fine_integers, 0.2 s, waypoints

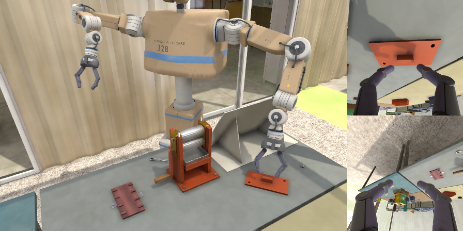R 400 -333 338, 53 7 -84, -24 97 -7, 54, tips 0 -35 146, 0 35 146. L 336 541 55, 43 2 -90, -7 100 -1, 50, tips 0 34 145, 0 -32 146. Base. Camera 1208 592 788, -76 -42 -49, -46 89 -5
40002,-33265,33752,-3413,25540,19,5364,0,-3542,14571,0,3481,14610,33577,54149,5484,-962,27003,89,4974,0,3427,14537,0,-3207,14598,0,0,0

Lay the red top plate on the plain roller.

39988,-33253,33751,-3408,25547,42,5424,0,-3520,14567,0,3581,14614,33605,54105,3243,-961,26978,76,5342,0,3473,14623,0,-3481,14621,2,-4,-3
